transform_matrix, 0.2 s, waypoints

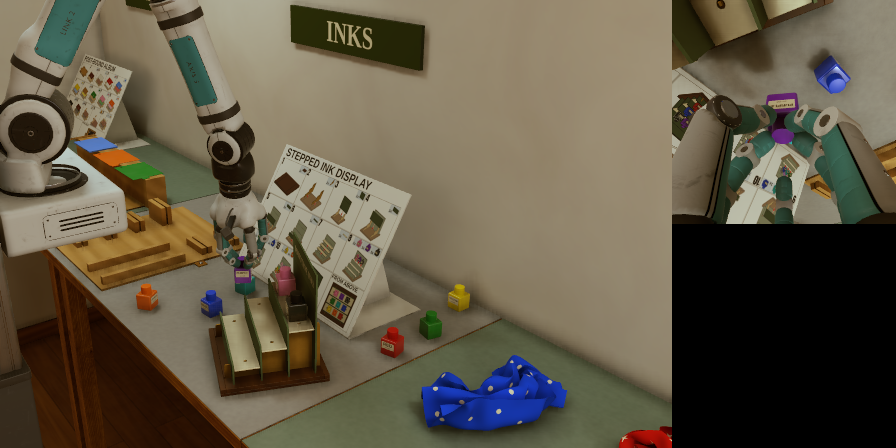R 393 -82 988, 11 13 -98, 5 99 14, 54, tips 0 -25 147, 15 -6 147, 9 12 148, -38 53 147, -16 -4 148. Base. Camera -229 -1285 1617, 53 75 -38, 82 -58 0
matrix: -0.993 0.051 0.111 0.393 0.065 0.989 0.134 -0.082 -0.103 0.140 -0.985 0.988; gripper: 0.054; thumb: 0.000 -0.025 0.147; index: 0.015 -0.006 0.147; middle: 0.009 0.012 0.148; ring: -0.038 0.053 0.147; little: -0.016 -0.004 0.148
base: 0.000 0.000 0.000

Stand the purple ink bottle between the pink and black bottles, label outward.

matrix: -0.949 0.292 0.116 0.372 0.304 0.947 0.103 -0.108 -0.080 0.133 -0.988 1.019; gripper: 0.039; thumb: 0.000 -0.025 0.146; index: 0.009 -0.004 0.144; middle: 0.003 0.005 0.144; little: -0.005 0.000 0.142
